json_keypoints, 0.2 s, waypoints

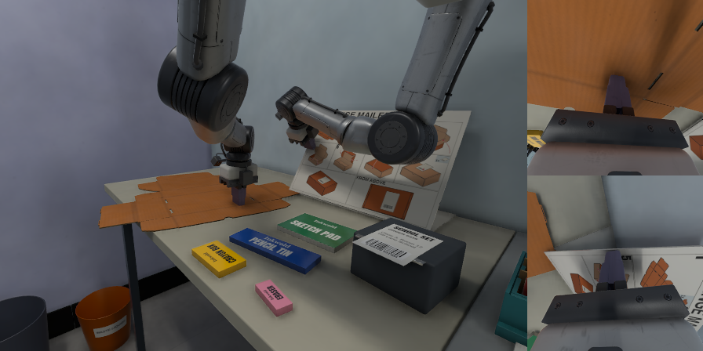R 453 -352 156, 13 -67 -73, -5 -74 67, 0. L 491 -84 16, 5 -1 -100, -13 -99 1, 0. Base. Camera -85 368 260, 70 -67 -23, -69 -72 1
{"right": {"points": [437.8, -271.2, 243.2, 453.6, -344.4, 149.0, 452.6, -359.2, 162.4]}, "left": {"points": [484.1, -82.7, 135.8, 489.2, -94.4, 16.1, 491.8, -74.5, 15.9]}, "base": [0.0, 0.0, 0.000]}

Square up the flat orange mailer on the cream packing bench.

{"right": {"points": [431.7, -279.8, 244.6, 449.4, -352.1, 149.9, 448.9, -367.0, 163.2]}, "left": {"points": [463.1, -82.6, 126.6, 462.4, -91.8, 6.5, 464.2, -71.9, 6.6]}, "base": [0.0, 0.0, -0.001]}
